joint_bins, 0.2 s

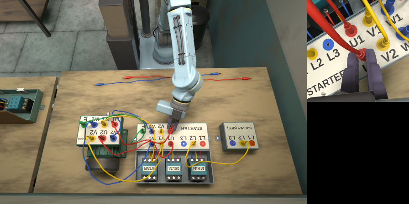R joints 86 15 2 104 -51 32 51, 62 -565 101, -24 -64 -73, -94 34 0, 10. Torso joints 292. Base. Camera 13 -753 779, -3 40 -92, 100 -1 -4

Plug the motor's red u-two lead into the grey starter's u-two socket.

128 128 127 129 128 127 129 1 128 128 128 128
